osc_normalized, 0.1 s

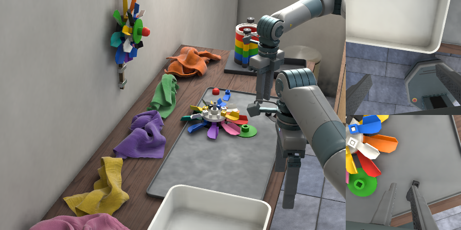R 456 -446 86, 1 0 -100, -73 -69 -1, 27. L 491 231 228, 0 0 -100, 0 -100 0, 128. Camera 720 1313 1048, 2 -86 -51, -100 -3 0

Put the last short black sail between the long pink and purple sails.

[-0.018, -0.007, -0.070, 0.001, 0.000, -0.021, 0.58, 0.000, -0.001, 0.000, 0.000, 0.000, 0.000, -1.00]
